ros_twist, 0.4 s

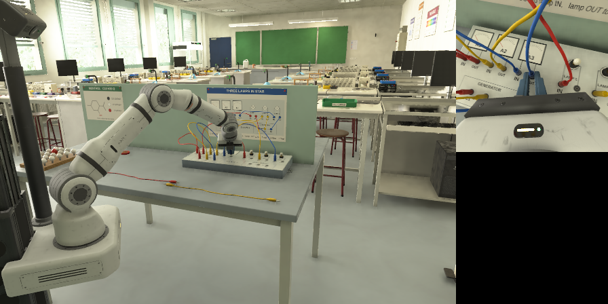R 699 431 73, 21 61 -77, 94 -33 0, 11. Base. Camera 260 -1012 525, 27 92 -29, 96 -29 -3

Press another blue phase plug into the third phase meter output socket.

twist: {linear: {x: 0.001, y: 0.000, z: -0.023}, angular: {x: 0.00, y: 0.00, z: 0.00}}
gripper: {position: 0.000}
cmd_vel: {linear: {x: 0.000, y: 0.000}, angular: {z: 0.000}}
